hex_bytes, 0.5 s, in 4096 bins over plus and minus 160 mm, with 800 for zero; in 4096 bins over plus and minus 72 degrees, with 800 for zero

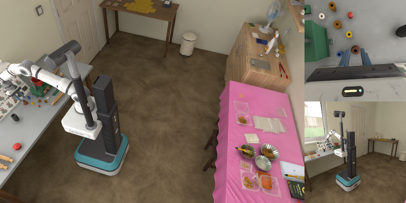R -1057 1371 1110, 36 93 -10, -28 0 -96, 31. Base. Camera 1441, 6 77 64, 100 -7 0

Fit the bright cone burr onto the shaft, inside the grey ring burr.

AAF65C33B800800800B7B800800800
